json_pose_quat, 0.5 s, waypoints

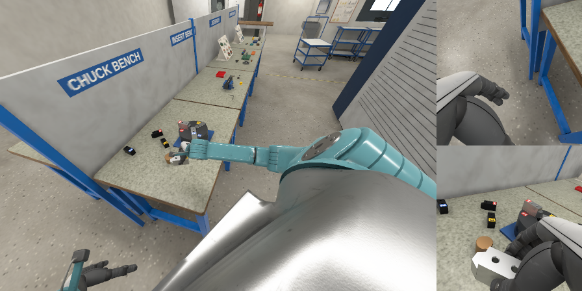R 503 -231 194, 27 37 -89, 81 -59 0, 27, tips 15 26 124, 21 68 125, 4 68 125. L 286 117 229, -3 -55 -84, -68 -60 42, 96, tips 15 12 123, 21 -106 124, 4 -106 125. Base. Head -45 47. Camera 70 -57 743, 49 -48 -73, -70 -71 0
{"right": {"position": [0.503, -0.231, 0.194], "rotation": [0.104, -0.868, -0.439, -0.210], "gripper": 0.027, "thumb": [0.015, 0.026, 0.124], "index": [0.021, 0.068, 0.125], "middle": [0.004, 0.068, 0.125]}, "left": {"position": [0.286, 0.117, 0.229], "rotation": [0.271, 0.890, -0.356, 0.092], "gripper": 0.096, "thumb": [0.015, 0.012, 0.123], "index": [0.021, -0.106, 0.124], "middle": [0.004, -0.106, 0.125]}, "base": [0.000, 0.000, 0.000], "head": [-0.782, 0.814]}

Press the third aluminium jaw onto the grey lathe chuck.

{"right": {"position": [0.504, -0.231, 0.194], "rotation": [0.105, -0.868, -0.439, -0.209], "gripper": 0.012, "thumb": [0.018, 0.042, 0.120], "index": [0.020, 0.056, 0.122], "middle": [0.004, 0.064, 0.124]}, "left": {"position": [0.287, 0.118, 0.229], "rotation": [0.272, 0.890, -0.356, 0.091]}, "base": [0.002, -0.044, 0.057], "head": [-0.780, 0.815]}
